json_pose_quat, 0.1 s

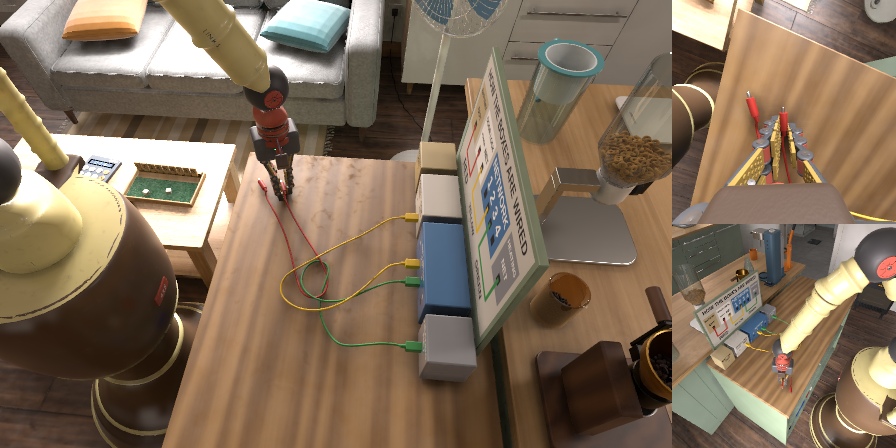R 445 244 20, 0 0 -100, 92 40 0, 10. Base. Camera 635 -382 768, -6 58 -81, 100 9 -1
{"arm": {"position": [0.445, 0.244, 0.020], "rotation": [0.001, 0.546, 0.838, 0.000], "gripper": 0.010}, "base": [0.000, 0.000, 0.000]}

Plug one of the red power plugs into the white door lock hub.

{"arm": {"position": [0.446, 0.244, 0.022], "rotation": [0.001, 0.548, 0.836, -0.001], "gripper": 0.000}}
